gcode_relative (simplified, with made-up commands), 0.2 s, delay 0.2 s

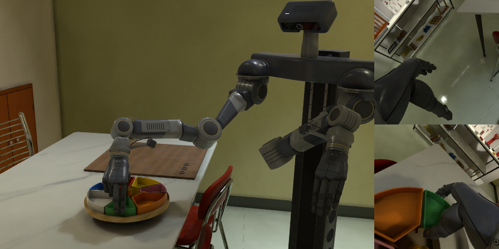R 694 -239 76, -1 1 -100, 72 70 0, 83, tips 14 -1 125, 24 97 126, 7 97 125, -10 43 56, -22 42 51. L 403 274 162, 0 -1 -100, -97 -25 0, 96, tips 15 12 123, 21 -106 124, 4 -106 125, -12 -107 122, -28 -104 102. Base. Camera 1372 729 627, -68 -69 -25, -71 70 1

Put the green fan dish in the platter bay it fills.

T1 G91 G1 X2.1 Y-1.1 Z0.0 A-0.3 B-0.3 C-1.8 S68.2
